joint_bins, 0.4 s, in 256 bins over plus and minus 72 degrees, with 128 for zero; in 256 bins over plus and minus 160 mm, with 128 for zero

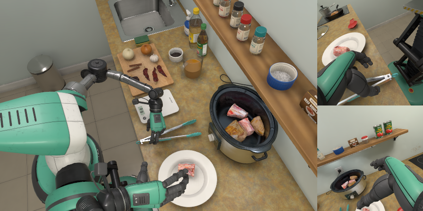R joints 54 86 19 131 -85 88 -82, 326 -256 525, 54 63 -56, 81 -57 13, 96, tips 15 -12 123, 21 106 124, 4 106 125, -13 107 122, -28 104 102. L joints 66 58 -74 109 114 -72 -42, 343 117 65, -33 -1 -94, 1 100 -1, 60, tips 15 -9 125, 24 -84 125, 6 -85 125, -10 -40 66, -22 -39 59. Torso joints 322. Camera 284 -531 1216, 11 57 -81, 95 -30 -8

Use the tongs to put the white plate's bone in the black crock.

128 128 128 128 128 128 128 255 128 128 128 128 128 128 128 128 128 128 128 128 128 128 128 127 130 128 131 127 129 128 161 128 128 128 128 128 128 128 128 128 128 128 128 128 128 128 128
